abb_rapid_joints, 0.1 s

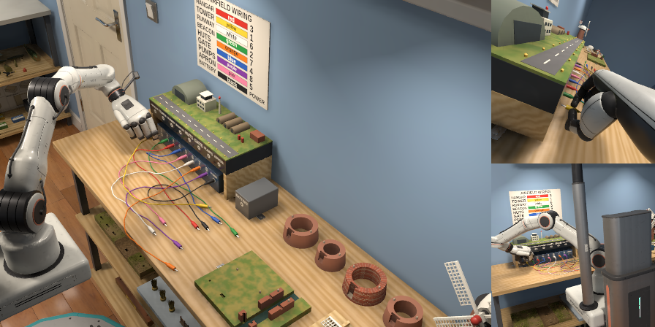R joints -45 48 66 -81 118 109, 626 332 37, 27 -22 -94, -5 -97 22, 0, tips 24 52 154, 26 77 157, 9 64 89, -15 61 79, -31 59 72. Torso joints 408. Base. Camera -134 -1266 1181, 48 65 -59, 80 -60 0
MoveAbsJ [-44.9,47.8,65.6,-81.2,118.2,108.6], vmax, fine, tool0;
g_MoveTo 0.0;
Set_thumb [24.4,52.2,154.4];
Set_index [26.1,77.1,156.8];
Set_middle [9.2,64.0,89.1];
Set_ring [-14.7,60.9,79.3];
Set_little [-31.3,59.4,72.3];
Set_torso [408.1];
Set_base [0.0,0.0,0.0];

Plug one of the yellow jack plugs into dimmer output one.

MoveAbsJ [-44.6,48.4,64.7,-81.4,118.0,108.2], vmax, fine, tool0;
g_MoveTo 0.1;
Set_thumb [25.4,60.4,150.3];
Set_index [27.5,68.5,152.5];
Set_middle [9.2,63.5,89.3];
Set_ring [-15.0,61.4,78.9];
Set_little [-30.3,58.7,72.2];
